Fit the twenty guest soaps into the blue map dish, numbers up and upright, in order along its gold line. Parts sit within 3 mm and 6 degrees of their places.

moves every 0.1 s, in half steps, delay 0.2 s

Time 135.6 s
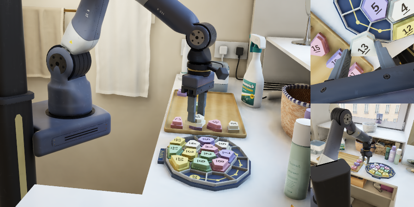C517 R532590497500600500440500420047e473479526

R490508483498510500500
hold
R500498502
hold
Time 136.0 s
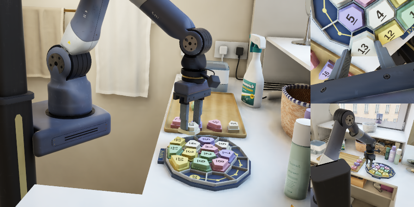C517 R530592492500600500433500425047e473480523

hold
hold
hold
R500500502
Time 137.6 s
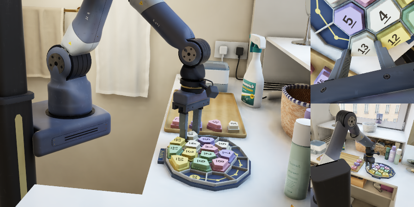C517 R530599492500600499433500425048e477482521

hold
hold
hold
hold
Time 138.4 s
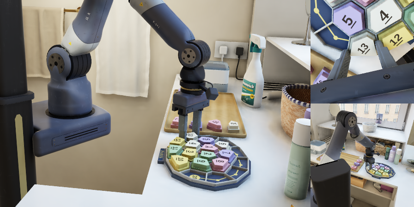C517 R530597492500600500433500425051e476482521

R501466558500496500500
R503474586500494500500
R504480600500492500500
R503486606500492500500
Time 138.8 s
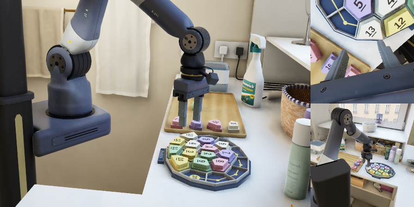C517 R530590503500600500435500424057e471478529

R503490606502494500500
R503492606502494500500
R505494606500492500500
R505496606500492500500
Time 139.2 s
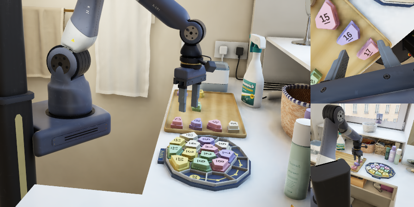C517 R531588529500600500440500420057e468475538

R503498606502494500500
R503498604502494500500
R503498606502492500500
R503500606502492500500
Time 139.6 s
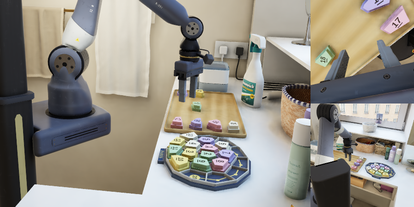C517 R532587549500600499444499417057e467475546

R503502606502494500500
R505502604502494500500
R505504604502494500500
R505506606502492500500
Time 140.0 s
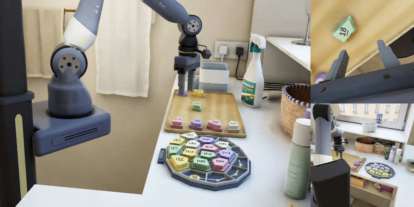C517 R533588575500600500449500414057e470476554

R503506602500492500500
R503506604500494500500
R503510604502494500500
R504512596502494500500
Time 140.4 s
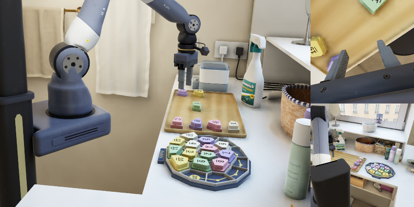C517 R533589598500600499453499412057e474480565

R505512586502494500500
R502512564502494500500
R501510540502494500500
R500504520
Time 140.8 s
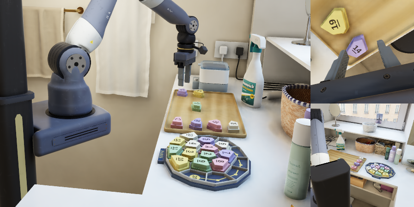C517 R534592615500600500457500410057e477485574

R499500506
hold
hold
hold
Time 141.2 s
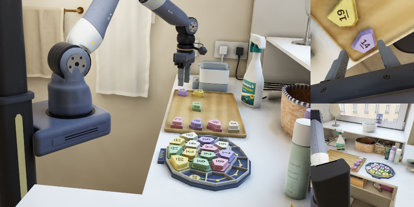C517 R534593617500600500458500409057e478486576

hold
R500498496
hold
R500498496
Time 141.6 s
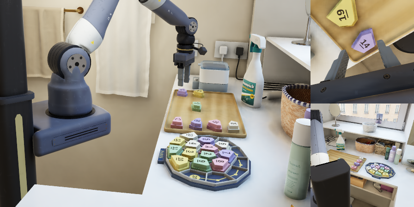C517 R534593616500600500458500409057e478486576

hold
R500500498
hold
R500510500
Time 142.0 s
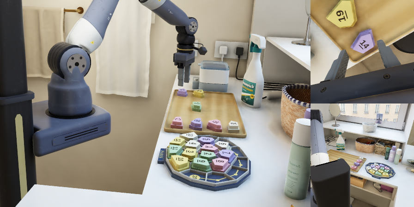C517 R534593616500600500458500409057e478486576

R500526500
R498534500
R498532498
R500520498
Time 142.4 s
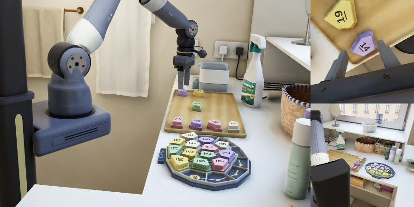C517 R534597616500600500458500409057e480488577

R500508498
hold
R498498498500500500485
hold
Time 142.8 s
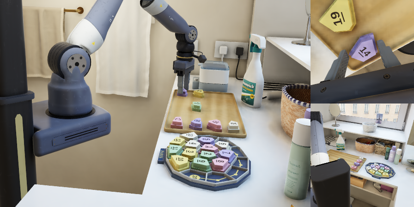C517 R534600616500600500458500409057e481489578

hold
hold
hold
R500498498500500500495
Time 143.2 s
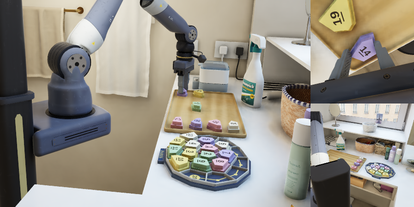C517 R534600616500600500458500409046e481489578

hold
hold
R500486500
R500474500
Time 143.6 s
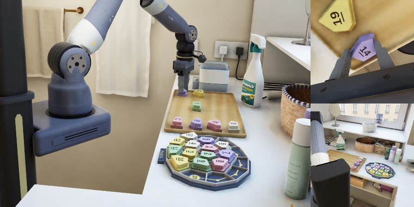C517 R534600616500600500458500409045e481489578

R500462500
R499458494500498500500
R500460470500490500500
R503468441500480500500
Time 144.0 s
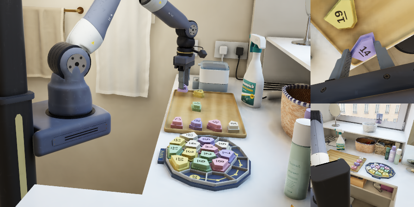C517 R534592615500600500459500409045e478486576

R506476417500472500500
R506482403498468500500
R505488397498466500500
R505490397498466500500
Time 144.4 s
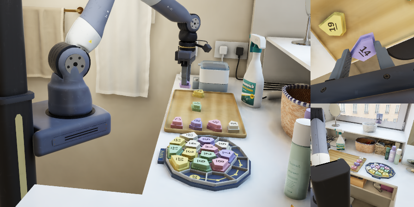C517 R535587597500600500480500402045e475481566

R505492395500466500500
R505494397500466500500
R505496397498464500500
R508498398498466500500
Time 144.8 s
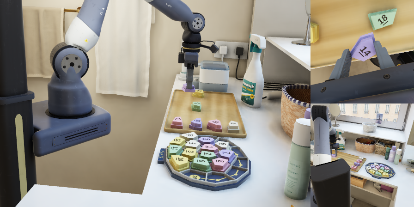C517 R537586575500600501505501400045e472478556

R507500394498466500500
R505500395498466500500
R505500397498466500500
R506500399498466500500
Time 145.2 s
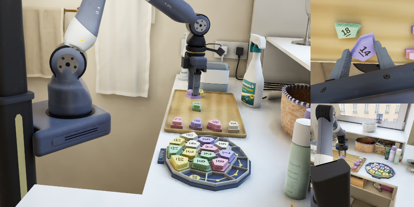C517 R538586555500600500528501404045e472477548

R505502397498464498500
R506504399500466498500
R508506398500466500500
R508506398498466500500
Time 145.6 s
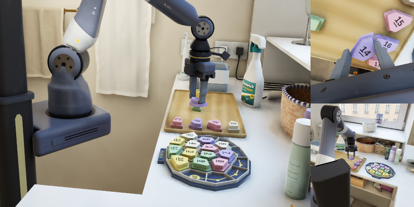C517 R540587530500600501554501416045e473477540

R506508399498466500500
R506510401498466500500
R506512405498466500500
R504514415498466500500
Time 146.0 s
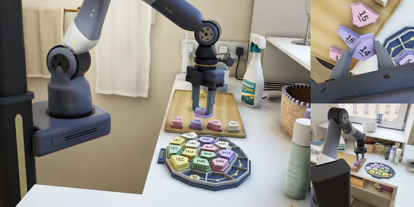C517 R541589508500600501574501433045e477480531

R502514437498472500500
R501510460498478498500
R502504482500488498500
hold
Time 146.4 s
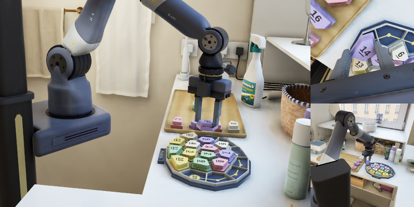C517 R542592495500600500586500448045e480484524

hold
hold
R498498500
hold
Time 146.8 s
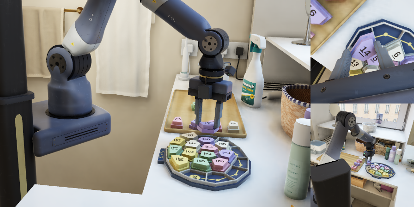C517 R542592495500600500586500448045e480484523

R498498502
hold
hold
R498500502
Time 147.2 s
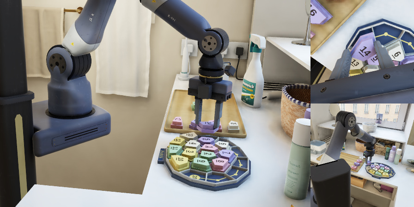C517 R542592495500600500586500448045e480484524

hold
R498502502
R498514500
R500526500
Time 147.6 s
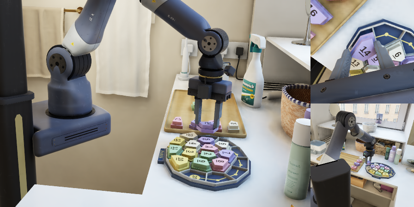C517 R542592496500600500586500448045e480484524

R500528500
R500522502
R498516502
R498512500
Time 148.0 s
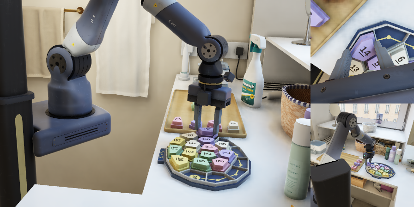C517 R542598496500600500586500448045e483486522

R498508500
R498504500500500500510
R500502500500500500507
hold
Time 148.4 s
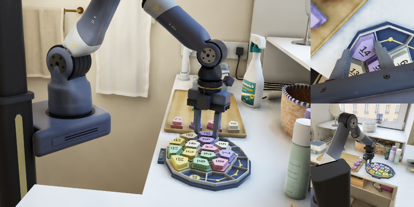C517 R542599495500600500586500448051e484486522

hold
R498498502
hold
hold
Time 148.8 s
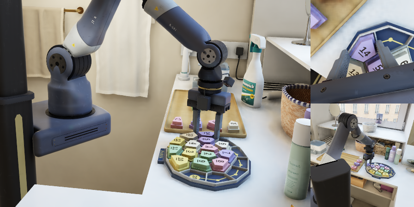C517 R542600496500600500586500448053e484487522

hold
R498478500
R500458502500502500509
R508458515500510500500
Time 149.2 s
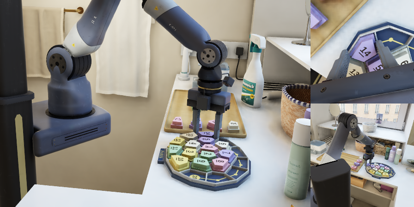C517 R542598496500600500586500448053e483486522

R514472533500520500500
R520482546500526500500
R525488553500530500500
R527494557500532500500
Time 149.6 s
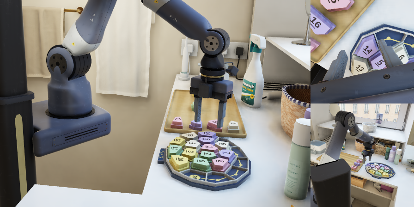C517 R546591503500600500576500436062e481484526

R525498559500532500500
R525502557500532500500
R522506552502530500500
R517508538502526500500
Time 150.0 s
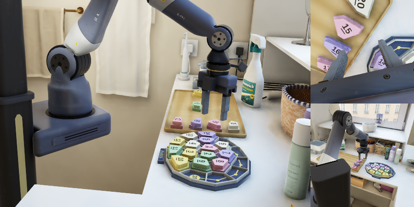C517 R551591515500600500559500419062e484484532

R511508523500520500500
R505504509500512500500
R500500504
hold
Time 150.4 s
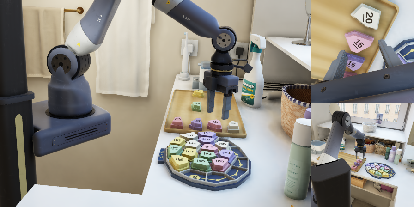C517 R553592520500600500548500412062e486485534

hold
R498518502
R497536504
R497538504
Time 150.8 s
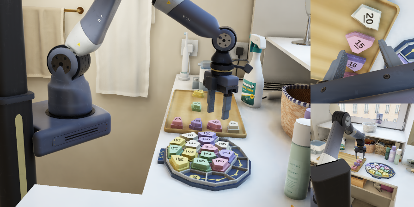C517 R553594520500600500548500412062e487486534

R498526500
R500512500
R498504500
hold
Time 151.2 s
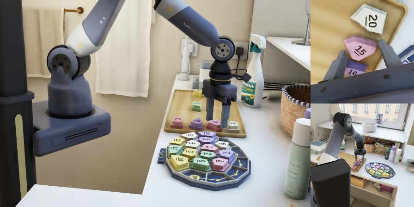C517 R553600520500600500548500412062e490488533

R498498500500498498485
R500498500
R500498500500500500500
hold
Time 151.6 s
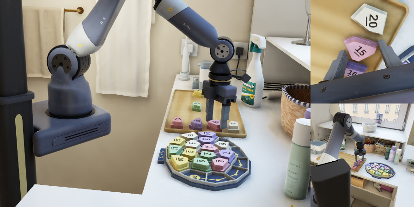C517 R553600520500600500549500413050e490488533

R498500500500500500495
hold
hold
hold
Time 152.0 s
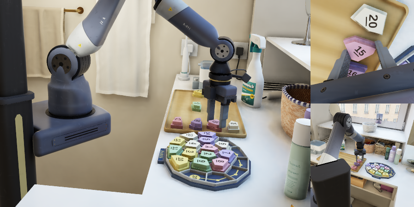C517 R553600520500600500549500413049e490488533

hold
R500500500
hold
hold
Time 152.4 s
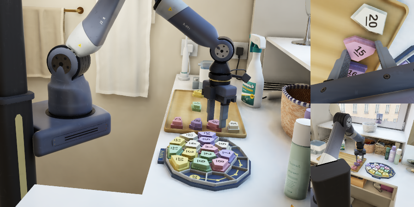C517 R553600520500600500549500413049e490488533

hold
R500488500
R500476500
R498464500
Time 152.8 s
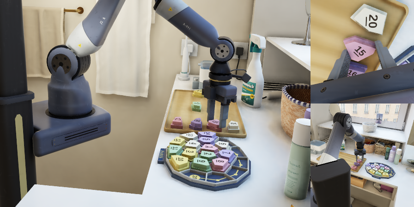C517 R553598520500600500549500413049e489488533

R498458498
R500460480500490500500
R503472457500480500500
R504482437500474500500
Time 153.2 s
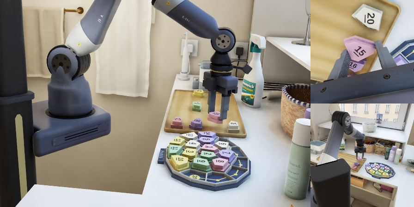C517 R553591519500600500551500414049e486485533

R503490425500470500500
R502496419498466500500
R502502419498466500500
R503508423500468500500
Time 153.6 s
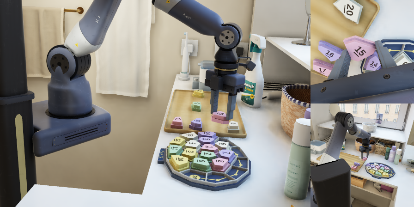C517 R554589501500600500572500430049e486487527

R502512433500468500500
R502512449498472500500
R500510470498480500500
R500506486500488498500
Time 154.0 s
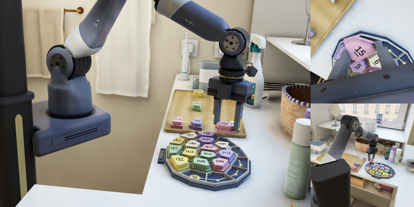C517 R555591488500600500585501447049e489491519

hold
hold
hold
hold
